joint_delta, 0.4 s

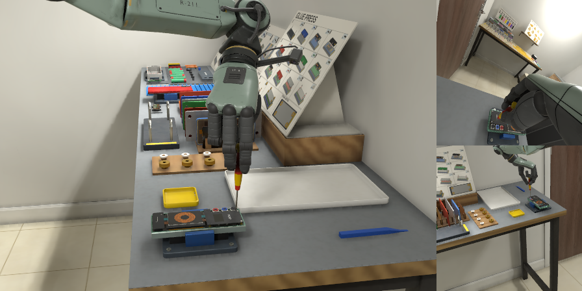R joints 8 48 33 -35 -107 123, 640 -207 136, -9 -6 -99, -69 -72 10, 1, tips 21 44 149, 32 66 150, 8 63 150, -13 50 71. Torso joints 824. Base. Camera 245 -787 425, 49 80 -35, 85 -52 0

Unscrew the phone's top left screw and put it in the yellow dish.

R500493532496480485499t500504499i499495498m500499500r500500500 B500500500
